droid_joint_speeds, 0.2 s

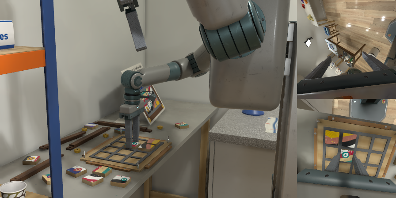R joints 41 57 -64 118 60 -86 64, 468 -323 29, 0 0 -100, 15 99 0, 49. L joints 157 16 -134 132 150 -99 75, 273 261 519, -41 65 -64, -1 -70 -71, 128. Torso joints 874. Base. Camera 35 999 539, 26 -94 -23, -96 -27 1

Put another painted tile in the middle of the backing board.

[-0.01, 0.00, 0.00, 0.00, 0.00, 0.02, -0.01, 0.50, 0.00, 0.00, 0.00, 0.00, 0.00, 0.00, 0.00, 0.00, 0.000, 0.000, 0.000, 0.00]
